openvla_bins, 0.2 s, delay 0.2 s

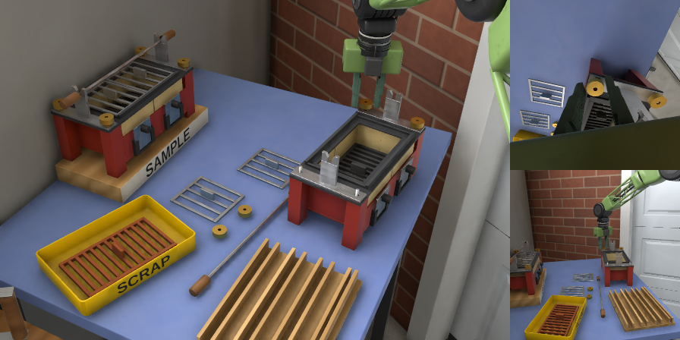R 231 -135 1289, -1 80 60, 100 5 -5, 34. Base. Camera 797, 1 -80 -60

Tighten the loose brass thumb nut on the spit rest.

128 128 128 128 127 127 0 128 128 128
